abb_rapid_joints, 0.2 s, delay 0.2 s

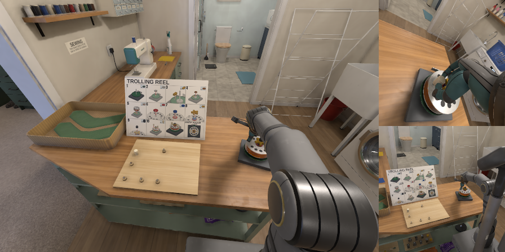R joints -37 7 -43 106 -22 38 53, 517 -65 96, 5 6 -100, 75 -66 0, 7, tips 15 25 90, 15 51 92, 6 38 52. Torso joints 384. Base. Camera 24 166 566, 76 7 -64, 9 -100 0
MoveAbsJ [-37.3,7.0,-42.7,105.8,-21.8,38.5,52.5], vmax, fine, tool0;
g_MoveTo 6.9;
Set_thumb [15.3,25.0,90.3];
Set_index [15.0,50.8,91.6];
Set_middle [5.5,38.2,52.3];
Set_torso [384.2];
Set_base [0.0,0.0,0.0];

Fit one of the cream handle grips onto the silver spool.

MoveAbsJ [-37.2,7.7,-42.7,106.7,-21.8,37.1,52.9], vmax, fine, tool0;
g_MoveTo 0.0;
Set_thumb [15.7,29.1,88.4];
Set_index [15.6,45.5,89.1];
Set_middle [5.6,38.2,52.2];
Set_base [0.1,0.0,0.0];
